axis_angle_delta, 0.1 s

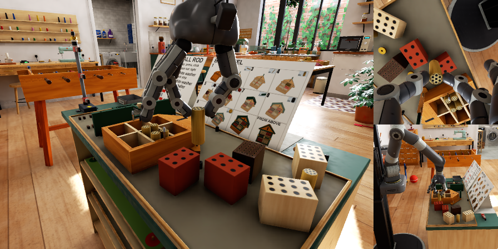R 459 -96 206, -4 3 -100, -80 60 5, 21, tips 0 -23 175, 30 95 176, 0 22 178, -30 96 176. Camera 186 -328 309, 67 65 -36, 69 -72 0

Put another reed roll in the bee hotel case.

position: 0.9 5.2 0.0; rotation: 0.05 0.03 1.00 8.6; gripper: 0.6; thumb: 0.0 0.5 -0.2; index: 0.0 0.1 0.0; middle: 0.0 -0.8 -0.2; ring: 0.0 0.0 0.0
